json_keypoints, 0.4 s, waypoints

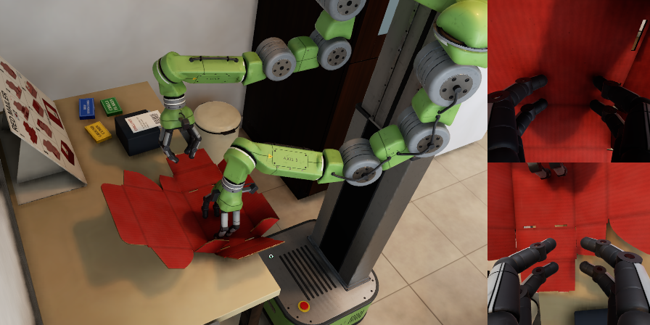R 541 -181 113, 1 34 -94, 100 -4 -1, 30, tips 18 -23 146, 18 23 147, -18 23 146, -18 -23 147. L 521 27 21, 21 0 -98, 3 100 0, 58, tips 18 38 147, 18 -35 146, -18 -37 147, -18 38 147. Base. Camera 937 717 1062, -40 -59 -70, -87 47 11
{"right": {"points": [540.6, -221.9, 226.1, 516.2, -180.3, 113.4, 566.5, -182.1, 113.1], "thumb": [18.3, -23.2, 146.4], "index": [18.4, 23.2, 146.8], "middle": [-18.4, 22.6, 146.4], "ring": [-18.4, -22.7, 146.6]}, "left": {"points": [495.5, 26.8, 138.7, 522.1, 65.4, 21.6, 520.0, -12.3, 21.3], "thumb": [18.4, 38.5, 146.7], "index": [18.4, -35.3, 145.8], "middle": [-18.4, -37.4, 146.7], "ring": [-18.4, 38.2, 146.6]}, "base": [0.0, 0.0, 0.000]}

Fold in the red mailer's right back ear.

{"right": {"points": [561.4, -271.7, 193.3, 537.4, -206.6, 92.2, 588.0, -209.6, 90.9], "thumb": [18.3, -23.3, 146.4], "index": [18.4, 23.4, 146.1], "middle": [-18.4, 22.5, 146.1], "ring": [-18.4, -23.4, 146.6]}, "left": {"points": [492.8, 26.6, 128.9, 519.2, 70.7, 12.4, 516.9, -14.4, 10.8], "thumb": [18.4, 36.9, 146.7], "index": [18.4, -44.4, 148.1], "middle": [-18.4, -37.8, 146.7], "ring": [-18.4, 38.3, 147.1]}, "base": [0.0, 0.1, 0.000]}
